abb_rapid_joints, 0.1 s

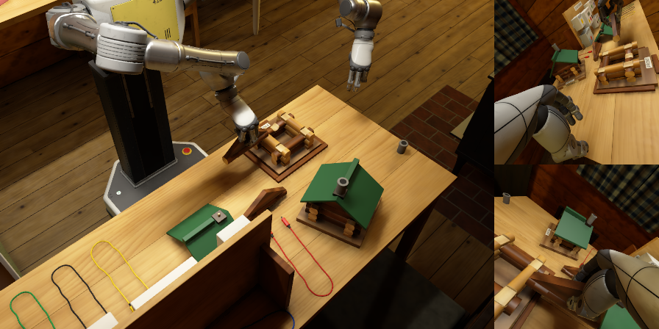R joints 110 30 -105 107 -115 64 -71, 549 33 152, 0 -1 -100, 100 1 0, 9, tips 16 36 134, 25 62 135, 9 62 135, -11 47 60. L joints 66 94 -80 102 123 -40 -42, 583 483 141, 0 0 -100, -67 75 0, 37, tips 14 -24 134, 26 -77 136, 7 -77 135, -11 -44 71. Torso joints 728. Base. Camera 1281 -606 1194, -48 42 -77, 66 75 0
T_ROB_R: MoveAbsJ [110.5,30.3,-104.7,106.7,-114.8,64.4,-70.8], vmax, fine, tool0;
T_ROB_R: g_MoveTo 9.3;
T_ROB_R: Set_thumb [16.3,36.5,133.8];
T_ROB_R: Set_index [25.2,61.9,135.1];
T_ROB_R: Set_middle [9.2,62.1,135.2];
T_ROB_R: Set_ring [-10.7,46.8,60.3];
T_ROB_L: MoveAbsJ [65.9,93.8,-79.8,101.8,122.9,-40.0,-41.8], vmax, fine, tool0;
T_ROB_L: g_MoveTo 36.9;
T_ROB_L: Set_thumb [14.1,-23.8,134.5];
T_ROB_L: Set_index [25.9,-76.9,135.6];
T_ROB_L: Set_middle [6.5,-77.0,135.2];
T_ROB_L: Set_ring [-10.8,-43.7,71.1];
Set_torso [728.4];
Set_base [0.0,0.0,0.0];

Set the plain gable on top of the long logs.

T_ROB_R: MoveAbsJ [110.6,24.5,-102.4,98.1,-111.5,64.7,-74.4], vmax, fine, tool0;
T_ROB_R: g_MoveTo 0.0;
T_ROB_R: Set_thumb [20.3,70.5,118.8];
T_ROB_R: Set_index [22.3,44.6,127.7];
T_ROB_R: Set_middle [5.5,44.1,126.2];
T_ROB_R: Set_ring [-10.6,46.9,60.3];
T_ROB_L: MoveAbsJ [65.9,93.8,-79.7,101.9,123.0,-40.0,-41.8], vmax, fine, tool0;
T_ROB_L: g_MoveTo 37.0;
T_ROB_L: Set_thumb [14.2,-23.9,133.8];
T_ROB_L: Set_middle [6.6,-77.8,135.3];
T_ROB_L: Set_ring [-10.8,-43.7,71.2];
Set_base [0.2,0.0,0.0];
